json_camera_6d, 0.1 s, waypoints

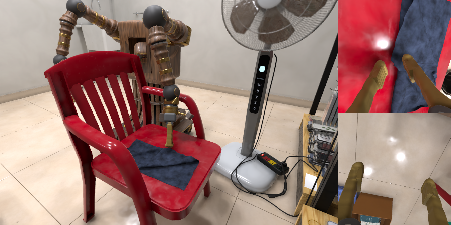R -577 -83 1066, 0 91 42, 83 23 -50, 100. L 0 126 753, -3 100 -6, -7 -6 -100, 29. Camera 826, 0 -91 -42
{"right": {"position": [-0.577, -0.083, 1.066], "rotation": [0.556, -0.353, 0.752, 0.831, 0.235, -0.504], "gripper": 0.100}, "left": {"position": [0.000, 0.126, 0.753], "rotation": [0.997, 0.030, -0.072, -0.070, -0.061, -0.996], "gripper": 0.029}}

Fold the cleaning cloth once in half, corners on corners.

{"right": {"position": [-0.577, -0.084, 1.066], "rotation": [0.556, -0.352, 0.753, 0.831, 0.235, -0.504], "gripper": 0.100}, "left": {"position": [0.006, 0.134, 0.752], "rotation": [0.997, 0.031, -0.071, -0.069, -0.061, -0.996], "gripper": 0.028}}
